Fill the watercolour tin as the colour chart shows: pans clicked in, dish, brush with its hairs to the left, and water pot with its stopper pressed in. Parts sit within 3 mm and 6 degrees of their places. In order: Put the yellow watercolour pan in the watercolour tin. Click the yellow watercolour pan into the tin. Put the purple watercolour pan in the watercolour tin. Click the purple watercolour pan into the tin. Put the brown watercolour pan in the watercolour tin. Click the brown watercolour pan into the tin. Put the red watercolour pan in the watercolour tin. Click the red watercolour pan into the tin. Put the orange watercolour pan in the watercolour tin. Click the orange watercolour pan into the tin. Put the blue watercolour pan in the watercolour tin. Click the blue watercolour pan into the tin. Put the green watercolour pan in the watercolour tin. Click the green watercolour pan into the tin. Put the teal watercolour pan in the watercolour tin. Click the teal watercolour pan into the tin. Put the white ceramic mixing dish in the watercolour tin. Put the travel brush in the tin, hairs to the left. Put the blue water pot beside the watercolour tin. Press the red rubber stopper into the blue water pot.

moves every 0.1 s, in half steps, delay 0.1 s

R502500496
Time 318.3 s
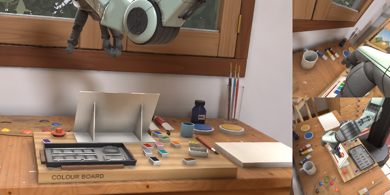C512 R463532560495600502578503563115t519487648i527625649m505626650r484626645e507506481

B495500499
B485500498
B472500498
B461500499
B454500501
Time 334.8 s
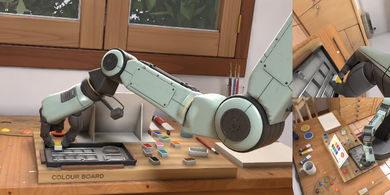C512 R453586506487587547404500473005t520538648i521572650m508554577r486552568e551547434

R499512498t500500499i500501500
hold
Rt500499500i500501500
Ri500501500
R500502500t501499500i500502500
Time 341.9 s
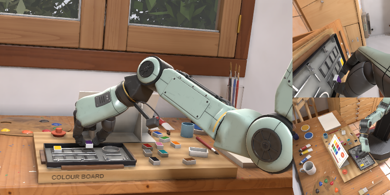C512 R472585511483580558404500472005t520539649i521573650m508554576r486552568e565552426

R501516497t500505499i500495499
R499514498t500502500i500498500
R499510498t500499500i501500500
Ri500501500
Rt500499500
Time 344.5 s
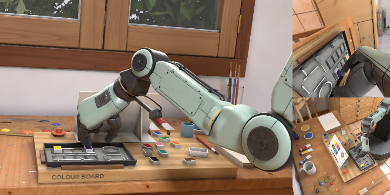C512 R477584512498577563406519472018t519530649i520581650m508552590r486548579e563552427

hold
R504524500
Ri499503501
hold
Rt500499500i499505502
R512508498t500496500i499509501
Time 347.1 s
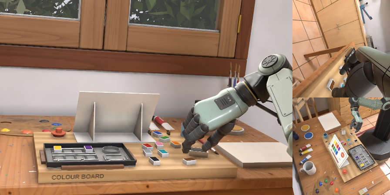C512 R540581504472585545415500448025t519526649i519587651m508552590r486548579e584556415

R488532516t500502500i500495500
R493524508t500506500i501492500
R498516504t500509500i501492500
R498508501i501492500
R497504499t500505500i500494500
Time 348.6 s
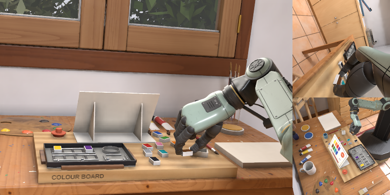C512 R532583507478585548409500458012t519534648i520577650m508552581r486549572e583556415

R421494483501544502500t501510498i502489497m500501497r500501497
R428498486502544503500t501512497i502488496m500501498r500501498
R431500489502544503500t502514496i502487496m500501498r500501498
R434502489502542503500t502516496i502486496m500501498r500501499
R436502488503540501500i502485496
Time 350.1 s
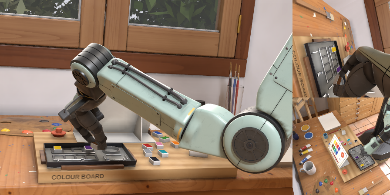C512 R475581498542585533438500578013t519534648i521577650m508554575r486551567e549549421

R438504492500534500500
R442508492500528500500
R449512492500524500500
R459516493501516502500
R475518496501510502500
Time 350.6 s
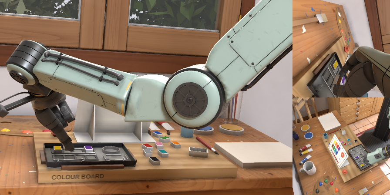C512 R458582495551584518466500594013t519534648i521577650m508554575r486551567e524534427

R487512498
hold
Rt501513497i502487497
Rt501508498i501492498
R500504500t501507498i501493498m500500501
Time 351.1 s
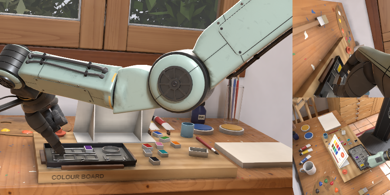C512 R455584495551584517470499595013t519534648i520577650m508554575r486551567e519530428

R498510501498502501500t501507499
R498514501r500500501
R498514501
R499514498t501505499i501495499
R499512498t500501500i500499500r500500499
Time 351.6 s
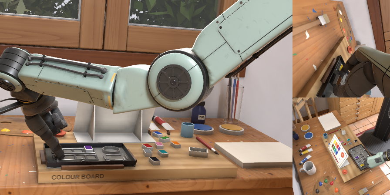C512 R455587495551585515471500596014t519533649i521577650m508554576r486551568e518529428

R500510500t500499500i500501500r500500499
R500504500
Rt500499500i500501500
Rt500498500i500501500
R499500498t500497500i499503500
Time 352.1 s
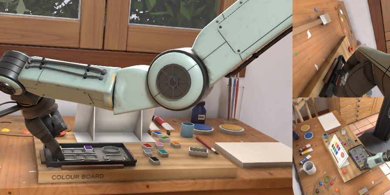C512 R455588495551585515471500596015t519532649i521579650m508554576r486551567e518529428

R499492498t500496500
R501484497499500498500i499503500
R502480492491500496500
R502482487483500494500t501501500m500499505r500498505
R503486482474500492500m500500507r500499506
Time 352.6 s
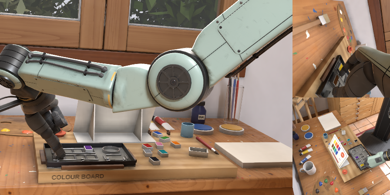C512 R455585494552585513471503596020t519528649i520582650m508554576r486551567e518529428

R504490479472500491500t500502500m500500507r500500508
R503496485483500494500t500501500m499500505r500499507
R502504492
R500504496m500500503r500498504
Rm500500503
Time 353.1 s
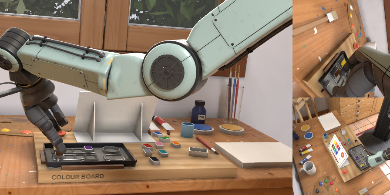C512 R456582489557582499471521593019t520530649i520583650m508553585r486549578e516526431

hold
Rm500500503
hold
R498508501
R497512499
R499516498
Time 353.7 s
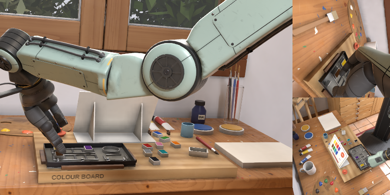C512 R456583489557582499471521593018t520530649i520583650m508553589r486548580e516526431

R500518500
R501524497
R501526497i500501500
R500526496i500502500
R501524495496500500500
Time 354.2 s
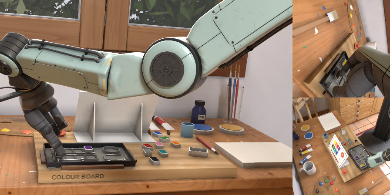C512 R456584490556583500472519594017t520530649i520580649m508553589r486548580e515525431

Ri500504501
hold
Ri499505502
R501516495t500499500i499506502
R503492498494500501500i499507502
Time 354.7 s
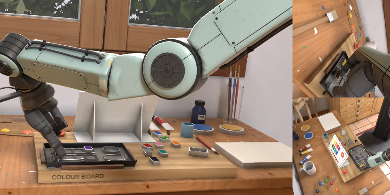C512 R456584490556583500472519594017t520530649i520580650m508553589r486548580e515525431

R512466505494500506500
R523450517496500514500i500501500
R533452522497500518500i500498499
R536454523497500518500i500497499
R544464528496500521500
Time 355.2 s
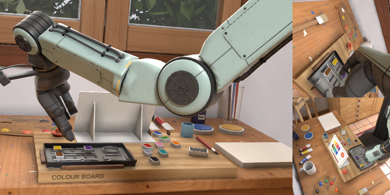C512 R462573493544590497469518593020t519529649i520584650m508553589r486548580e525534432

R557478539494498526500
R568486546495498531500
R574490552492498534500
R578498557492498539500
R580502556491498540500
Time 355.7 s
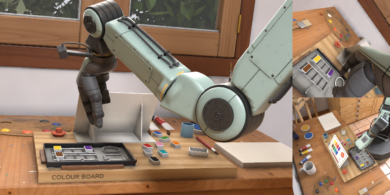C512 R477568505518598493462514592020t519529649i520584650m508553589r486548580e542543435

R579504554491498540500
R575502551491496540500
R574504550490496538500
R575510551490496538500
R576518553489494536500
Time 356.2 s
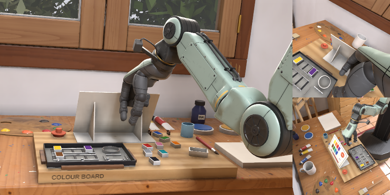C512 R497569520480597483455507589020t519529649i520584650m508553589r486548580e564549436

R573528551489494534500
R566540547490496531500
R554544538492496526500
R538542527495498519500
R522532515499500510500
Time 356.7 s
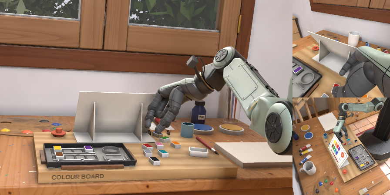C512 R514577533455585472449501586020t519529649i520584650m508553589r486548580e576550441

R509514504499500503500
hold
hold
hold
R489520493
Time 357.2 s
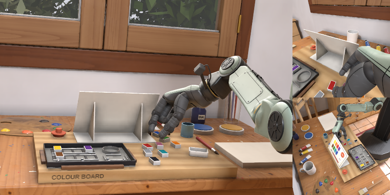C512 R516580534452583471449500586020t519529649i520584650m508553589r486548580e577549442

R480536486
R478538485
R480532486
R488524491
R492514493t500502500i500497500
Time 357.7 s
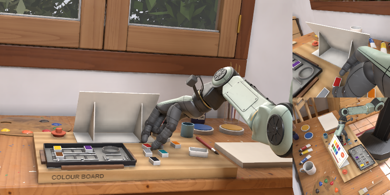C512 R512588531453583471449501586020t519529649i520584650m508553589r486548580e576550440

R495506496t500505500i501494500
R498506497
Rt500505500i501494500
Rt499506500i500495500
Rt500504499i500496499
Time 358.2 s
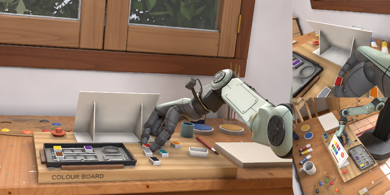C512 R511589531452583471449500586015t520531649i521578651m508553589r486548580e576550439

Rt500510497i501492497m500500497r500501497
R496502498t501516495i502487495m500500496r500500496
R491482496502502499500t501518495i502487496
R482460492502504499500t501514497i502489497m500500496r500500497
R456452479500508500500t501512498i501490498m500500496r500500497
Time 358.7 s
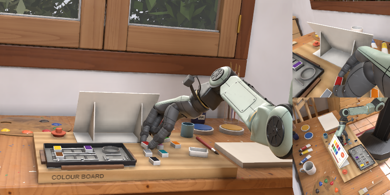C512 R510586530453584472450500587013t519533648i521576650m508553586r486548576e576551439

R426456464500512500500t501513497i502488497m500500496r500500497
R404474453500514500500t502514496i502486496m500500496r500501497
R393490450501516502500t502515496i503485496m500500496r500501497
R393502450501518502500r500501497
R402508453501516502500m500500497r500501497
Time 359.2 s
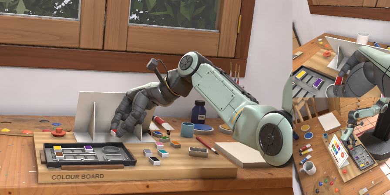C512 R486578520449584479462500592012t520533648i521577650m508553579r486549571e570552432

R415514461499512503500
R432522470498510501500m500501498r500501498
R453526478500506500500
R473526485
R489518493501502502500t502512497i501487496m500500499r500501499
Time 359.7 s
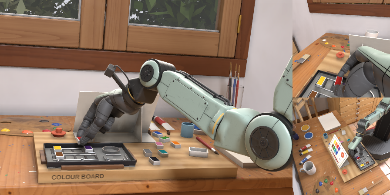C512 R467583512447583483471501596013t519533648i522577650m508554576r486551568e564552428

Rt502508499i500492498
Rt502506499i500494498
Rm500500501r500500501
Rt501507498
R501508497500504500500
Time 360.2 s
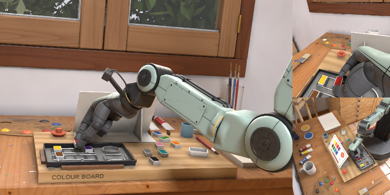C512 R466585511447583484471500596014t521532649i521577650m508554576r486551568e564552427

R501514497500506500500
R500516496500504500500
R499514498t500505499i500495499
R499512498t500502500i500498500
R499508498t500499500i500501500
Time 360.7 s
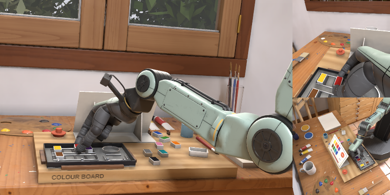C512 R466588511446583485474501597014t520532649i521577650m508554576r486551568e565553426

hold
Rt500499500i500502500
Ri500502500
R499502498t500499500i499503500
R499494498i499504500
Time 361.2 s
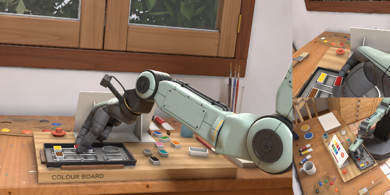C512 R467588511446583485474500597016t520530649i521578650m508554576r486551568e565553426

R501486497497500499500
R500482493492500498500
R503480489486500496500m500499504r500499504
R503482482478500494500m500500507r500499506
R505488476471500494500t499500500m500500507r500499506
